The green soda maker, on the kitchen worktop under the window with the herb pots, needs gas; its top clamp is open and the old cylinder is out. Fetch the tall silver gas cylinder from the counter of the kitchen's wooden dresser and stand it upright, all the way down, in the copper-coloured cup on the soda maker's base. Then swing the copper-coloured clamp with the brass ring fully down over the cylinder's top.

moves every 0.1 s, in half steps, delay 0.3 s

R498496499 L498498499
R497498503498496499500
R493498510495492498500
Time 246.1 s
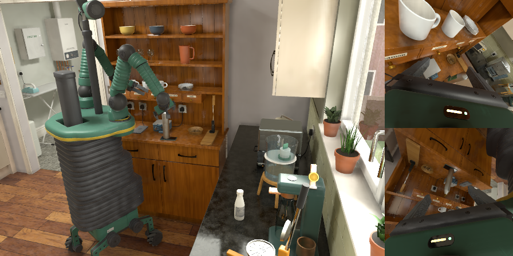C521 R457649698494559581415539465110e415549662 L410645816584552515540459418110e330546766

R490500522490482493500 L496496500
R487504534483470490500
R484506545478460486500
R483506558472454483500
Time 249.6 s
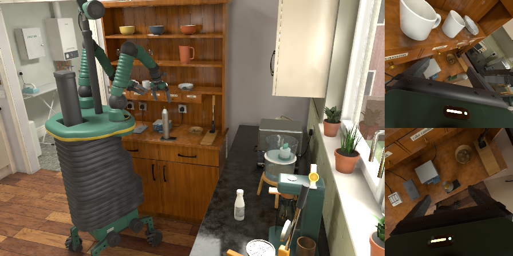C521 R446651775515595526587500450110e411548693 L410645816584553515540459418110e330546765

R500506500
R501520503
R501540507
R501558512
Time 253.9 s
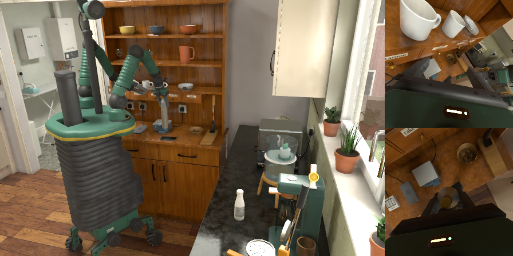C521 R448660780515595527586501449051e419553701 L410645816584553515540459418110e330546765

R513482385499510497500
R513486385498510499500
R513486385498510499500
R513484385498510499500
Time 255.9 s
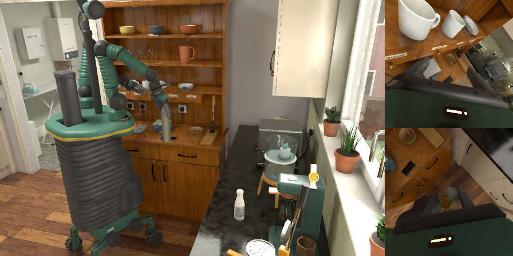C521 R460647682522595521569500428051e377544680 L410645816584553515540459418110e330546766

hold
hold
hold
R496492500
hold
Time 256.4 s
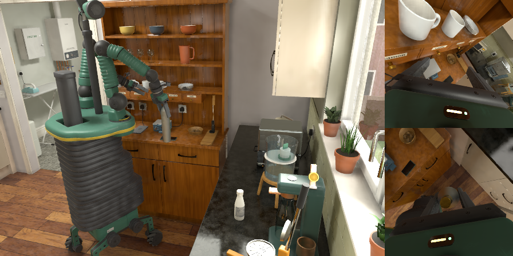C521 R460647682522595521569500428051e377544680 L410645816584553515540459418110e330546766

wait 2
B499499500
B498496500
B495491501
B492486502
R500494491 B489481502
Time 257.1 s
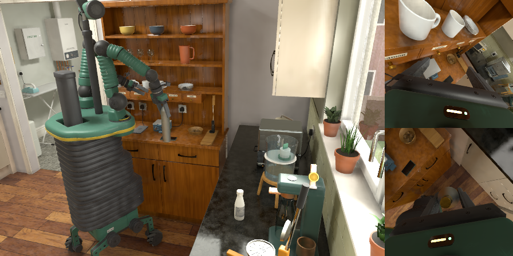C521 R460647682522595521569500428051e377544679 L410645816584553515540459418110e330546765

B486477502
B484473502
B481469503
B479464503
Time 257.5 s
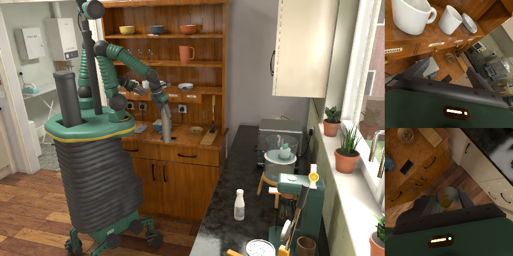C521 R461647677522595521570500428051e379544673 L411645811584552515540459418110e332546759

B477461503
B475457504
B472454504
B471450504
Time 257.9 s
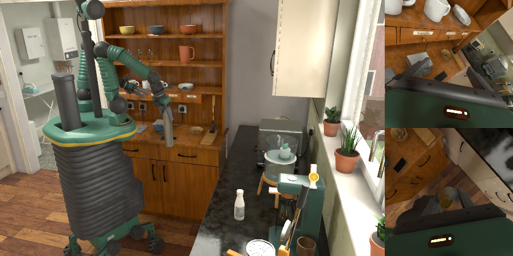C521 R465647662522595521570500429051e383544658 L414645796584553516541459419110e335546744

B469448505
B468445505
B466443505
B465441505
